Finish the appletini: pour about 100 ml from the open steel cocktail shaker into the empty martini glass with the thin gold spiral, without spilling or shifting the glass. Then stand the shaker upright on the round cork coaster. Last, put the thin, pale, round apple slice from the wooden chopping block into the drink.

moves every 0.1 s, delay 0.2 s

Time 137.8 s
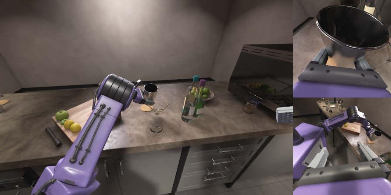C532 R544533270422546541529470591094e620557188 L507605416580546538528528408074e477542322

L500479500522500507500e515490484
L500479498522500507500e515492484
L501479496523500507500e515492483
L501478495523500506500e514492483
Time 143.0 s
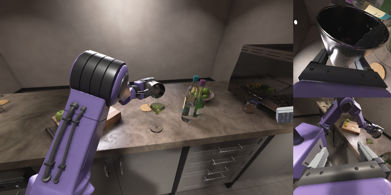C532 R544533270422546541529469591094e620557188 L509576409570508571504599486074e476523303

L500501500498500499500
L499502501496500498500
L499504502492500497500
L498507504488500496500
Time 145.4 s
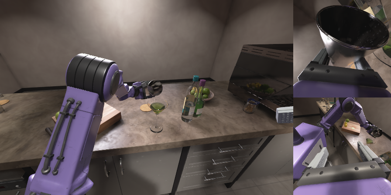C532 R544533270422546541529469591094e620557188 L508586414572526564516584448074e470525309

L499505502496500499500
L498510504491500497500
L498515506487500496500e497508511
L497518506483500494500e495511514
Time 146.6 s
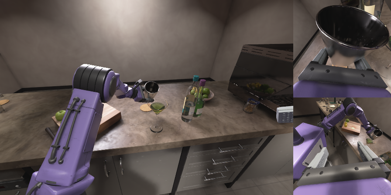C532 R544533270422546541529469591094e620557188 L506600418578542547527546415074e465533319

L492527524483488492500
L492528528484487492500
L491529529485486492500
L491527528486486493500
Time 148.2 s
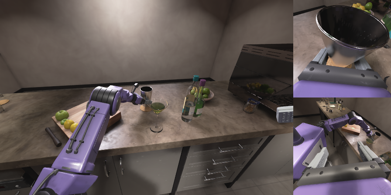C532 R544533270422546541529470591094e620557188 L501621436572547551557501418074e463556334

hold
L500499499
hold
hold
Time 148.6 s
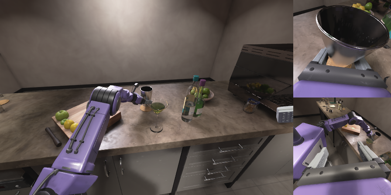C532 R544533270422546541529470591094e620557188 L501621436572547551557501418074e463556334

L500501499499500499500
L500504499
L499509500
L499512500
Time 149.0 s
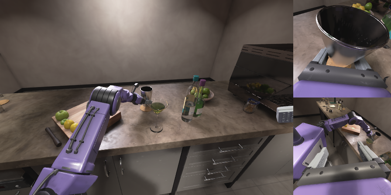C532 R544533270422546541529469591094e620557188 L501621436572547551557500418074e463556334

L499513500
L499512499
L500508499
hold
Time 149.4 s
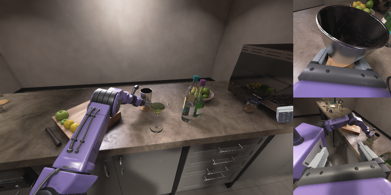C532 R544533270422546541529470591094e620557188 L501625436572547550557499418074e462559334

L500501499
hold
hold
hold
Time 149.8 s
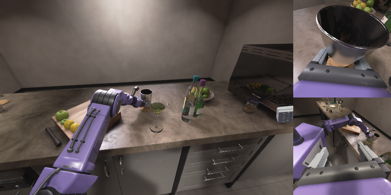C532 R544533270422546541529469591094e620557188 L501627436572547551557500418074e462560335

L500500500500500500520
hold
hold
hold
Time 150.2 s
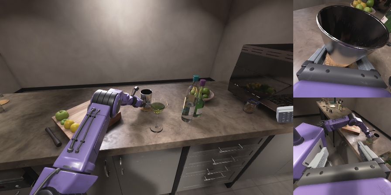C532 R544533270422546541529469591094e620557188 L501627436572547551557500418094e462560335

hold
hold
L500500499e504500500
L498499498
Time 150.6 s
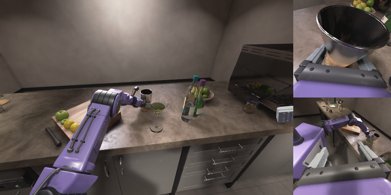C532 R544533270422546541529469591094e620557188 L501627436572547551557500418094e462560335

L494497495
L486491491500500501500
L478485486
L470479480
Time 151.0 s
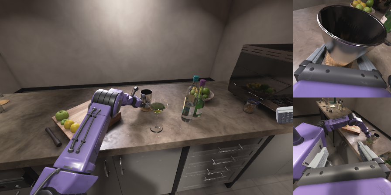C532 R544533270422546541529469591094e620557188 L500627435572547551557500418094e463560335

L464477475499499501500e485463485
L458477471497496502500e487460480
L454479470494493503500e491460477
L449483468492490505500e496461474
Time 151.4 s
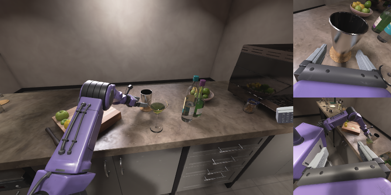C532 R544533270422546541529469591094e620558188 L490620429571548551558500419094e458549331

L446486467490487507500
L443488466489485508500
L442488466488483509500e509470472
L441488466488483509500e512475473
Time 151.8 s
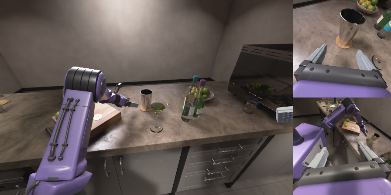C532 R544533270422546541529470591094e620557188 L472614418562557555568497427094e456536323

L441488466488483509500e515479475
L441488465488483509500e515483478
L441488465488483509500e515487481
L441488465488483509500e515490484
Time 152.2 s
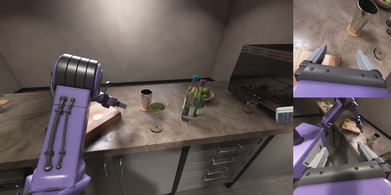C532 R544533270422546541529469591094e620557188 L452610406544570556581495442094e459526313

L442489465488483509500e514494487
L446489467489484508500e513496491
L452490470490486507500e511499494
L464492478492489506500
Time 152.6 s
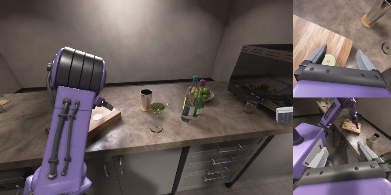C532 R544533270422546541529469591094e620557188 L432606394526581553592497460094e464522307

L475495485494493504500
L486497492
hold
L498500499499499501500
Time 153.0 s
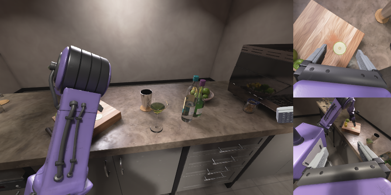C532 R544533270422546541529469591094e620557188 L421604386515586548596499471094e466522306

L500500500
hold
hold
hold
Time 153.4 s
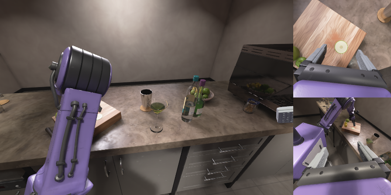C532 R544533270422546541529469591094e620557188 L420603386514587548596500473094e467522306

hold
hold
hold
L500500500
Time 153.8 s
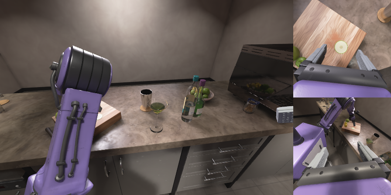C532 R544533270422546541529469591094e620557188 L420603386513587547596500473094e467522306

hold
L499501500
hold
hold
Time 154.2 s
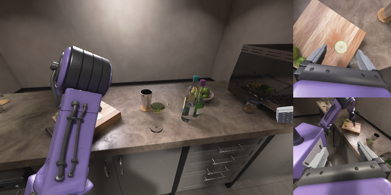C532 R544533270422546541529469591094e620557188 L420603386513587547596500473094e467522306

L500500500
hold
L501502501500500500484
L502507504
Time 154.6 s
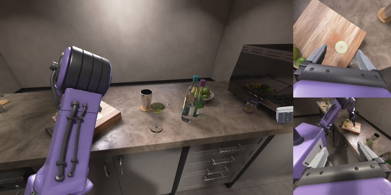C532 R544533270422546541529469591094e620557188 L419604386513587548596500473094e467522306

L503517508
L504527513501500500500
L504534515e494513519
L504536515e494514520
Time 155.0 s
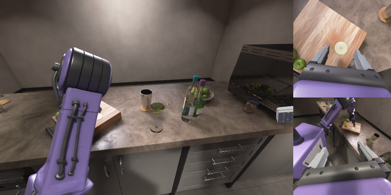C532 R544533270422546541529469591094e620557188 L420607388513587547596500473078e466523307

L504530511e495513517
L503521507e496509511
L501511503e498505506
Le499502503
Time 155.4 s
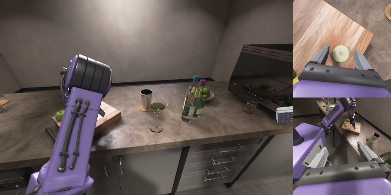C532 R544533270422546541529469591094e620557188 L422619392514587548596500472078e464527313

L500501500
hold
hold
hold
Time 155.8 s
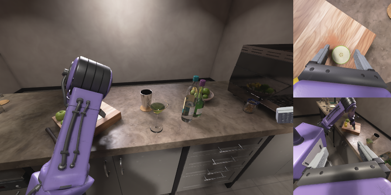C532 R544533270422546541529469591094e620558188 L422621393513587548596500473078e464529315

L501502500
L501503500
L501504499
L500504500
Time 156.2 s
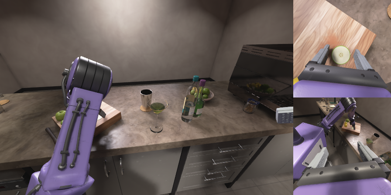C532 R544533270422546541529469591094e620558188 L422621393513587548596500473078e464529315

L500505500
L500500500
hold
hold
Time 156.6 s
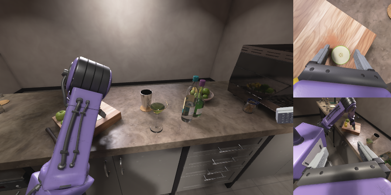C532 R544533270422546541529469591094e620558189 L422621393514586549596500473078e463529316

hold
hold
hold
L500500500500500500475
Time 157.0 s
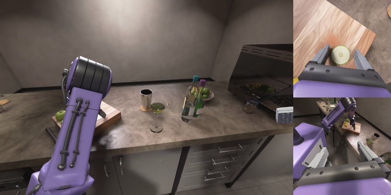C532 R544533270422546541529469591094e620558188 L422621393514587548596500473078e463529315

hold
hold
hold
hold
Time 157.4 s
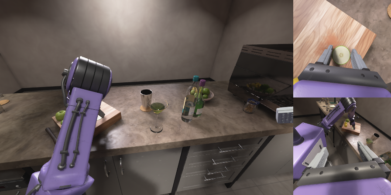C532 R544533270422546541529469591094e620558188 L422621393514587548596500473057e463529315

hold
hold
L499499500
hold
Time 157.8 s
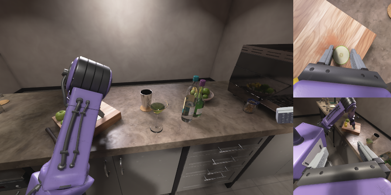C532 R544533270422546541529469591094e620558188 L422621393514587548596500473054e463529315

L500497500
L500495500
L500492499
L500488498
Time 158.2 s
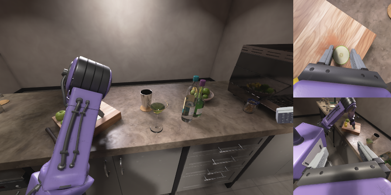C532 R544533270422546541529469591094e620558188 L422621393514587548596500473054e463528315

L499483496
L499479495
L498480494
L498483494
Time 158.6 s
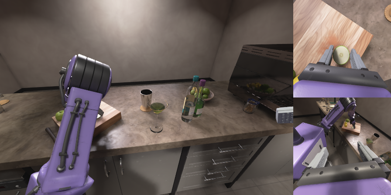C532 R544533270422546541529469591094e620558188 L422616392514587548596500473054e464527313

L499490496
hold
hold
hold
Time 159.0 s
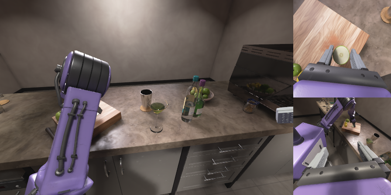C532 R544533270422546541529469591094e620558188 L421611390514587548596500473054e465524310

hold
L501499500
L505497499500502500500
L511494499500505500500
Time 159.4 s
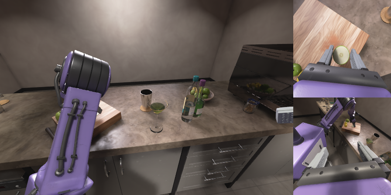C532 R544533270422546541529469591094e620558188 L421611390514587548596500473054e465524310

L523487498500509500500e510496491
L535481497500513500500e514494486
L548475496500518500500e517492481
L555472495499521500500e516490478
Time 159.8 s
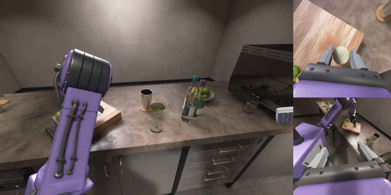C532 R544533270422546541529469591094e620557188 L426608390517587547594500466054e466523308

L559470494499523501500e515490477
L559469493499524501500e513491478
L559468494500524500500e511493479
L560468494499524500500
